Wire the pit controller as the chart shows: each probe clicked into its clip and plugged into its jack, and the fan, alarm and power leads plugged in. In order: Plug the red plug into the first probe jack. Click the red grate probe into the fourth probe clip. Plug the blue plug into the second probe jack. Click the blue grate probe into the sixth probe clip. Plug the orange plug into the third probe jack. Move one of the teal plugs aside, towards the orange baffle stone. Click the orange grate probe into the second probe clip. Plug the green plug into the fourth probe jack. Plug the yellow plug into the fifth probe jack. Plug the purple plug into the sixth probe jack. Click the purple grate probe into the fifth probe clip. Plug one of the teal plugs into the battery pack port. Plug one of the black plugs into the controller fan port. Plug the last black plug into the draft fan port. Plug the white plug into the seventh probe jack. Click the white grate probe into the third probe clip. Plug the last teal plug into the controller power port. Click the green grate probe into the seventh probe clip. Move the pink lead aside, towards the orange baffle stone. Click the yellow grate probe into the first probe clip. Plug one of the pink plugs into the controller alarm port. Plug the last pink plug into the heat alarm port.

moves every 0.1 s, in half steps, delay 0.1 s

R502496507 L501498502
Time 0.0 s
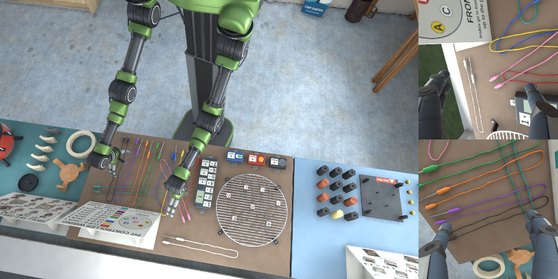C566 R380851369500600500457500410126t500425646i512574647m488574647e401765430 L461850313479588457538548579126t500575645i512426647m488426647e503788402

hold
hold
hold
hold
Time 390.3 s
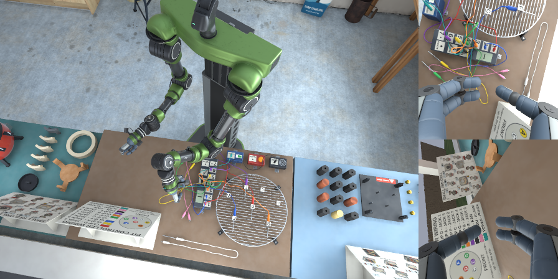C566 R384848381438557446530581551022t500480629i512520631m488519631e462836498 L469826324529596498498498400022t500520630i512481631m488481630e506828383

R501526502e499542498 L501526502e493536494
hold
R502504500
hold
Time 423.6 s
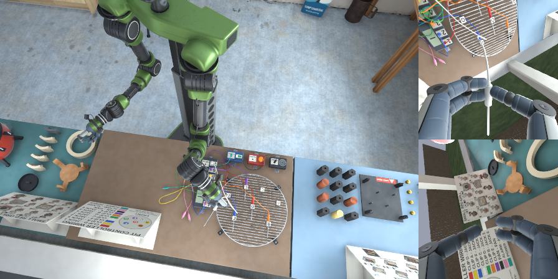C566 R340820388438557446530581551022t500480629i512520631m488519631e418809504 L514787302530589467575456451004t500511626i512490630m488490630e491808387

L574402622499456448500
L574402622502450453500
L572402622503444455500
L572404622505438458500
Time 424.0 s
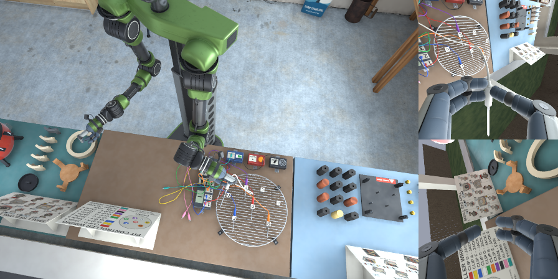C566 R340820388438557446530581551022t500480629i512520631m488519631e418809504 L526771322560577477570436469004t500511626i512491630m488490630e490809391

L570406623506434460500
L573426626511434464500
L578452630519436468500
L587498626527450476500
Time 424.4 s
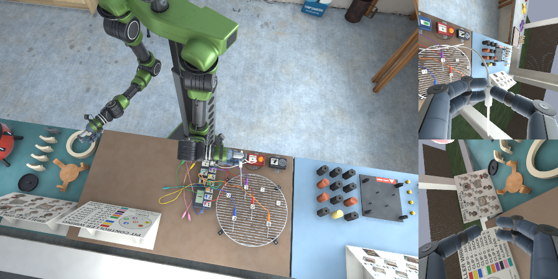C566 R340820387438557446530581551022t500480629i512520631m488519631e418809504 L538757342578563504563423489004t500511627i512491630m488490630e490808388

L593542619533466486500
L595576613534478494500
L594592609535484501500
L592600608533484508500
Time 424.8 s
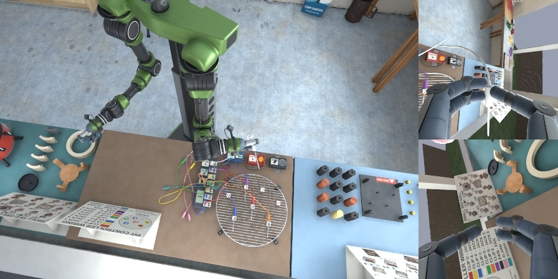C566 R340820387438557446530581551022t500480629i512520631m488519631e418809504 L553763361579554529559420487004t500511627i512491630m488490630e495811401

L590604606528484513500
L583614594523490522500
L576626575517496531500
L561642543510506540500
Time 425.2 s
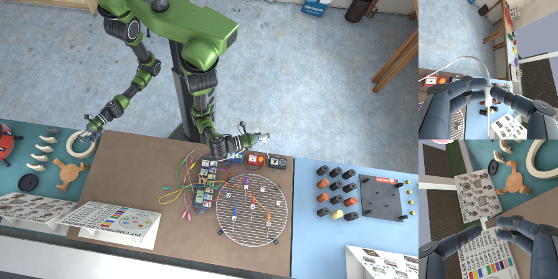C566 R340820388438557446530581551022t500480629i512520631m488519631e418809504 L567780378572554544567428480004t500511627i512491630m488490630e493812422

L549654511504514549500
L536662487497520553500
L529666474491522558500
L524668469483520558500
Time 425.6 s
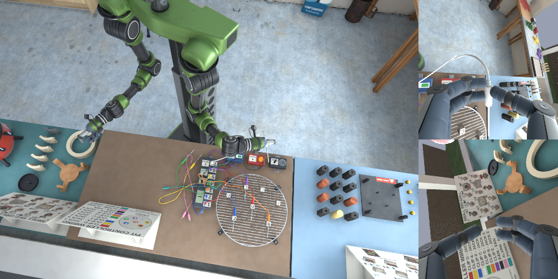C566 R340820388438557446530581551022t500480629i512520631m488519631e418809504 L574805380558570541581448474004t500511627i512491630m488490630e487811428

L525668467479516559500
L524668465473510557500
L525666467469506558500
L523662469463502557500
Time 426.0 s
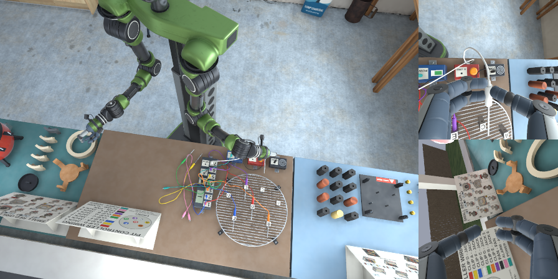C566 R340820388438557446530581551022t500480629i512520631m488519631e418809504 L578832374535589528592473471004t500511627i512491630m488490630e486811425

L522656471461498556500
L519630476463496546500
L515596483471494534500
L509556490480496520500
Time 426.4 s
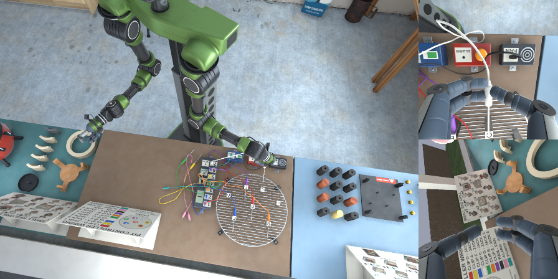C566 R340820388438557446530581551022t500480629i512520631m488519631e418809504 L581857369507599509597495475004t500511627i512491630m488490630e490812419

L503528497
Lm500509495
L500502500t500494497i500506497m500507496
hold
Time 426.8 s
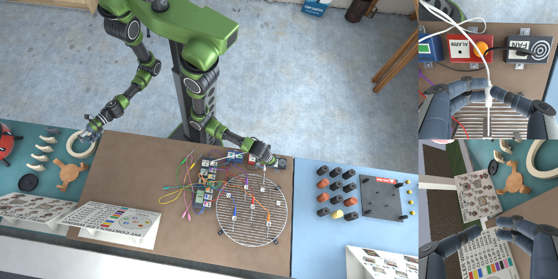C566 R340820388438557446530581551022t500480629i512520631m488519631e418809504 L581862368501600503597500477004t500511627i512491630m488490630e492812417

hold
L500506500
L499512498500500502500
L499522496498502501500
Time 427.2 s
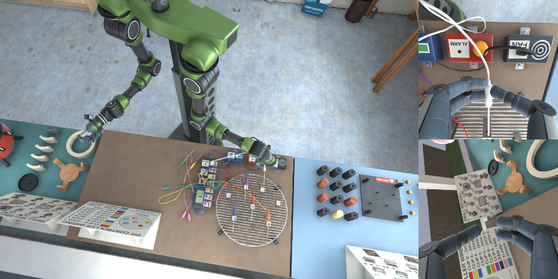C566 R340820388438557446530581551022t500480629i512520631m488519631e418809504 L581863368501600503597500477004t500512627i512490630m488490630e492812417

L497526495
L497524495498502501500
L499518498
L499512498
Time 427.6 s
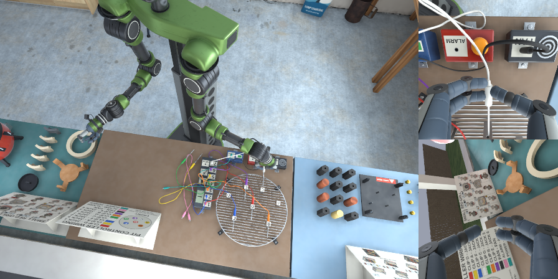C566 R340820388438557446530581551022t500480629i512520631m488519631e418809504 L581867367500600502597500476004t500512627i512490630m488490630e492812417

L500504500
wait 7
L498498500
L497496495500502500500
L496496491
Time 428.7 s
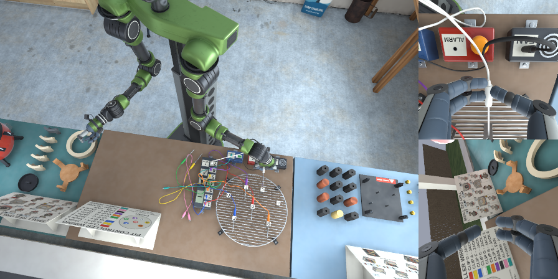C566 R340820388438557446530581551022t500480629i512520631m488519631e418809504 L581868366500600502597500476004t500512627i512490630m488490630e492812417

L497496489
L499500489
L498502491
L498502493
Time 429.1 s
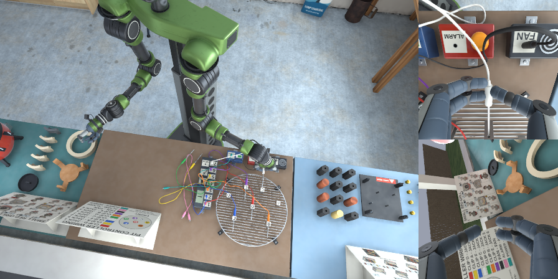C566 R340820388438557446530581551022t500480629i512520631m488519631e418809504 L581867364500600502597500475004t500512627i512490630m488490630e493812417

L498502493
hold
L499500496
L499498498
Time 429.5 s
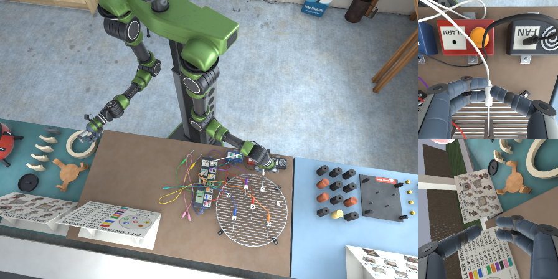C566 R340820388438557446530581551022t500480629i512520631m488519631e418809504 L580868363500600502597500475004t500512627i512490630m488490630e493812417

hold
hold
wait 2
L499498498
L500498494
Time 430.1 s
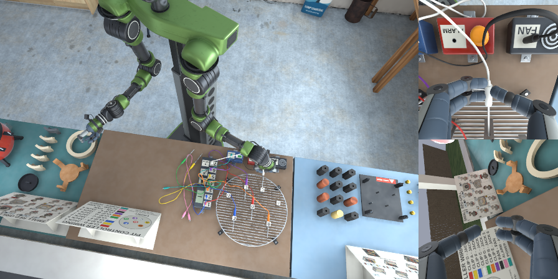C566 R340820388438557446530581551022t500480629i512520631m488519631e418809504 L580868363500600502597500475004t500512627i512490630m488490630e493812416

L498498491
L499498489
L497498487
L497498487
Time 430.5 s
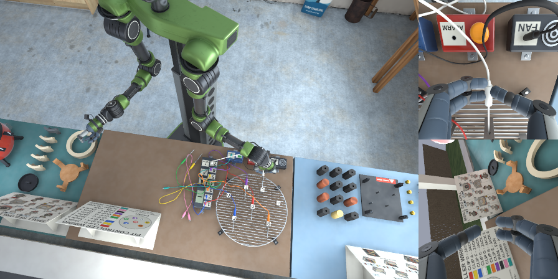C566 R340820388438557446530581551022t500480629i512520631m488519631e418809504 L580868361500600502597500475004t500512627i512490630m488490630e494812416

L497498487
L497498487
L497498487
L497498487
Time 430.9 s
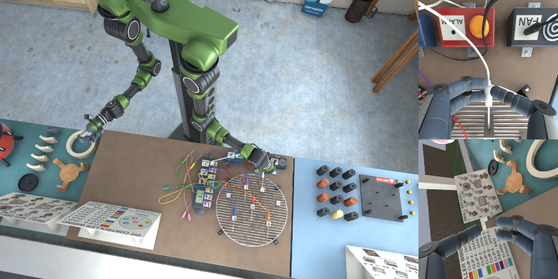C566 R340820388438557446530581551022t500480629i512520631m488519631e418809504 L580867359500600502597500475004t500512627i512490630m488490630e495812415

L497498487
L497498487
L497500487
L497500487
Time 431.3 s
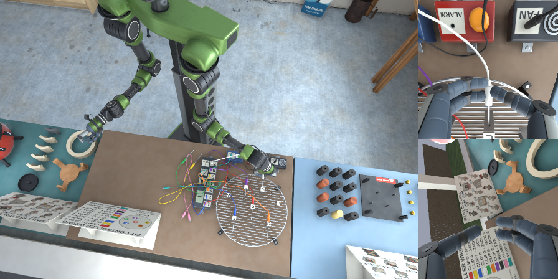C566 R340820388438557446530581551022t500480629i512520631m488519631e418809504 L579867357500600502597500475004t500512627i512490630m488490630e496812415

L498498485
L498498485t500493496i500507496m500508496
L498498483t500492496i500508496
L498498483i500507496
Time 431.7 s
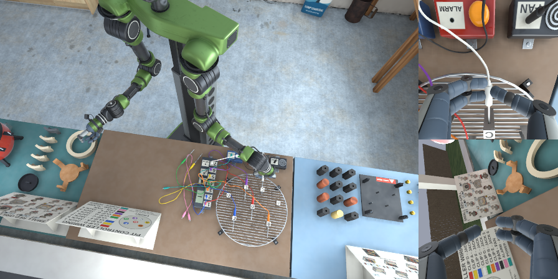C566 R340820388438557446530581551022t500480629i512520631m488519631e418809504 L579867355500600502597500475004t500512627i512490630m488490630e497812414

L498498483t500493497i500506497m500507496
L497498481t500492496i500508496m500508496
L497498479t500491495i500509495m500510495
L497500481t500490494i500510494m500511494
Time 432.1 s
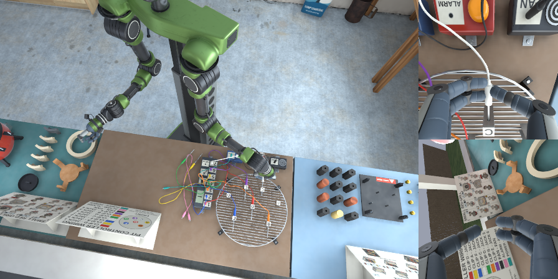C566 R340820388438557446530581550022t500480629i512520631m488519631e418809504 L579867352500600502597500475004t500511627i512490630m488490631e497812413

L497500481
L496498483t500490494
L496498483
L496498483
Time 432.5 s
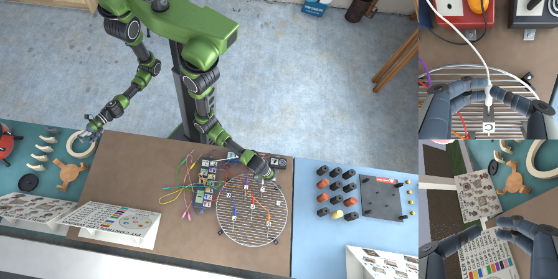C566 R340820388438557446530581551022t500480629i512520631m488519631e418809504 L578867350500600502597500475004t500511627i512490630m488490631e498812412

L497498481
L497498481
L497498481
L496500483
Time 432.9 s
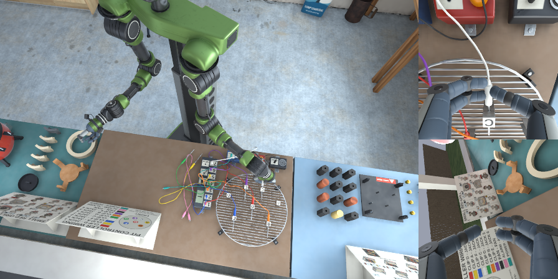C566 R340820388438557446530581551022t500480629i512520631m488519631e418809504 L578867347500600502597500475003t500511627i512490630m488490631e499812411

L496498483
L498498483
L499498481
L498498483
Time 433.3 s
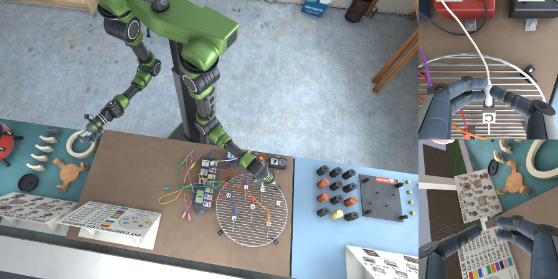C566 R340820388438557446530581551022t500480629i512520631m488519631e418809504 L577867345500600502597501475003t500511627i512490630m488490631e500812410

hold
L498498491
hold
hold
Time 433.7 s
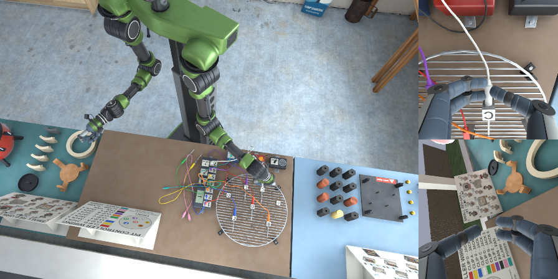C566 R340820388438557446530581551022t500480629i512520631m488519631e418809504 L577867344500600502597501475003t500511627i512490630m488490631e501812409

hold
L499498496t500492495i500508495m500509495
L500500500t500498499i500501498m500502498
L500500502t500506502i500493500m500493500
Lt500509502i500491500m500491500
Lt500510503i500490501m500491500
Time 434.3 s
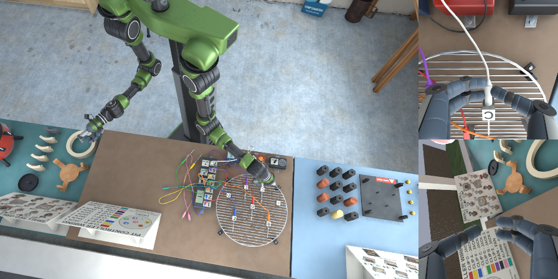C566 R340820388438557446530581551022t500480629i512520631m488519631e418809504 L577867344500600501597500475009t500513628i512487630m488487630e501812409

Li500494500
Lt500502501i500498500m500498500
hold
hold
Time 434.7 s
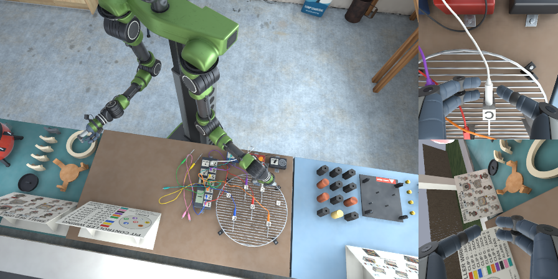C566 R340820387438557446530581551022t500480629i512520631m488519631e418809504 L577867343500600502597500475024t500521630i512480630m488480631e500812409

hold
L501498502
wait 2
L499472504
L497446497500502500500
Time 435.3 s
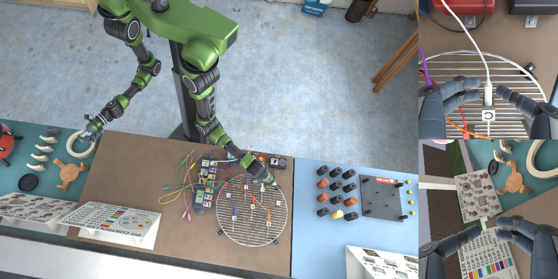C566 R340820387438557446530581551022t500480629i512520631m488519631e418809504 L577867344500600502597500475023t500521630i512481630m488481631e501812409

L487422472495508497500
L474412440492516492500
L458418407486522488500
L443430386483528487500
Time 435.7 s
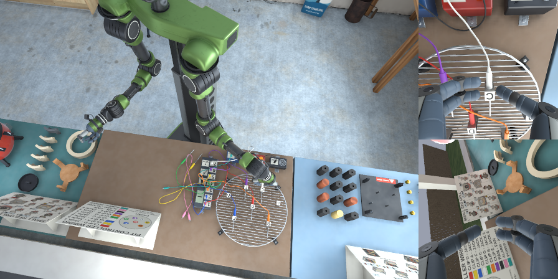C566 R340820388438557446530581551022t500480629i512520631m488519631e418809504 L577859341501600500596499473023t500521630i512481630m488481631e501812409

L428440378478532488500
L416444377478532488500
L407446381478532490500
L399448385477532492500
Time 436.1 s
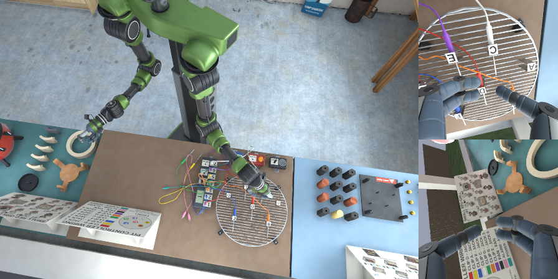C566 R340820387438557446530581551022t500480629i512520631m488519631e418809504 L566847320508599489589488457023t500521630i512481630m488481631e501811406

L389452393479534495500
L381454399479534495500
L375456408480532497500
L371458417482532497500
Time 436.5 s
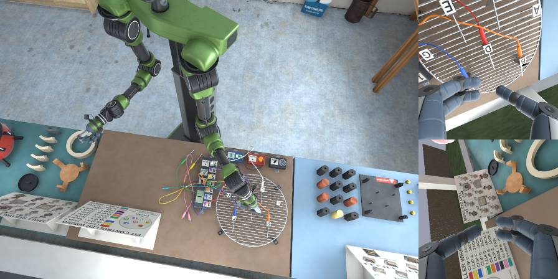C566 R340820387438557446530581551022t500480629i512520631m488519631e418809504 L549839302510597476579478443023t500521630i512481630m488481631e500811403

L364462426484532500500
L358466433484532500500
L354470442485532502500
L352472450487532503500
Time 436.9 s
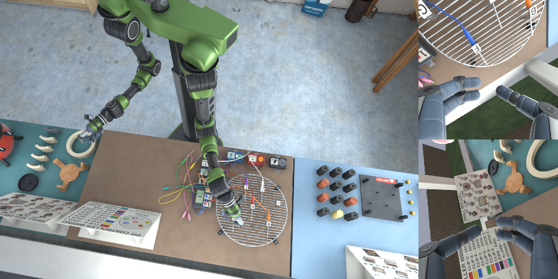C566 R340820387438557446530581551022t500480629i512520631m488519631e418809504 L528833288507594466568471433023t500521630i512481630m488481631e498811400

L351476460489532503500
L358480468489530503500
L384486478493524504500
L414490488495518503500
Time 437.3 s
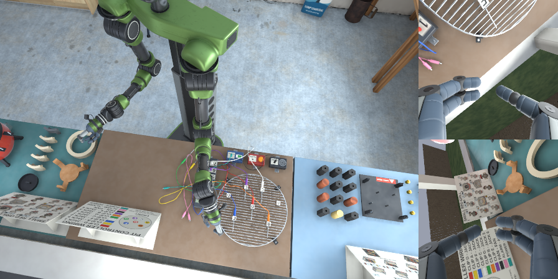C566 R340820387438557446530581551022t500480629i512520631m488519631e418809504 L504829279500591459556467424023t500521630i512481630m488481631e495810398

L450494495
hold
hold
hold
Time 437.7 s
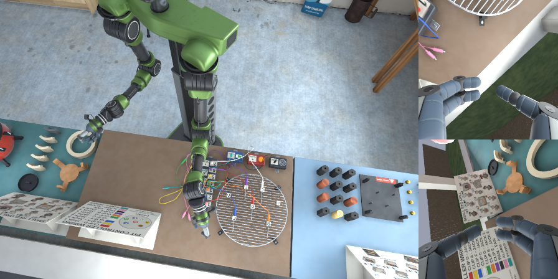C566 R340820387438557446530581551022t500480629i512520631m488519631e418809504 L493828277496591458550466421023t500521630i512481630m488481631e493810397

hold
B499500501
B495498510
B486494527
